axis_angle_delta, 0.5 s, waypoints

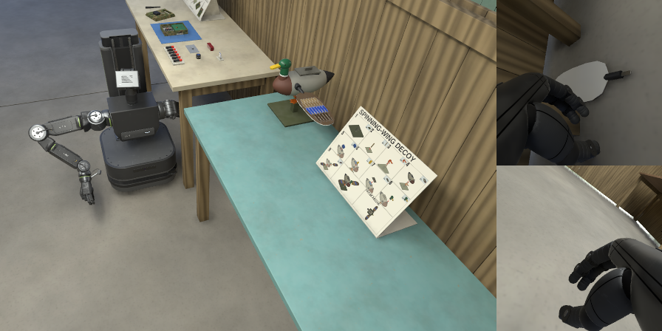R 364 -328 175, 28 9 -96, 95 -20 25, 26, tips 13 20 105, 20 58 105, 6 58 106, -9 34 55, -18 33 49. L 195 616 124, -13 13 -98, -85 -53 4, 28, tips 13 -19 104, 20 -60 105, 5 -60 105, -8 -34 55, -18 -33 49. Base. Camera 2047 -201 1888, -66 33 -67, 38 92 8

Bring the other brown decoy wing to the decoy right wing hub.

right position: 0.0 0.0 0.0; gripper: 2.6; thumb: 0.0 0.0 0.0; index: 0.0 0.0 0.0; middle: 0.0 0.0 0.0; ring: 0.0 0.0 0.0; little: 0.0 0.0 -0.1
left position: 9.4 0.4 -5.9; rotation: -0.34 -0.10 -0.93 33.3; gripper: 3.0; thumb: 0.0 0.1 0.0; index: 0.0 -0.1 0.0; middle: 0.0 -0.1 0.0; ring: 0.0 0.0 0.0; little: 0.0 0.0 0.1
base: 0.0 0.0 0.0
